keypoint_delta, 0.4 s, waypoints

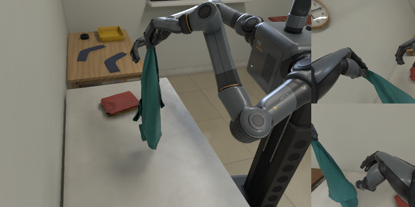R -43 465 1003, 8 63 -77, -96 -17 -24, 41, tips 17 18 124, 26 75 125, 6 76 125, -15 76 121. L -9 328 834, -48 86 15, 83 50 -25, 0, tips 15 -40 125, 24 -53 126, 6 -52 126, -13 -48 121. Base. Camera 1671, 1 58 81, 100 -2 0

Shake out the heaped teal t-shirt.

R500499500496500499504501501t500500500i500500500m500500500r500500500 L500499500t504475490i499514494m500510495r500499500 B500500500
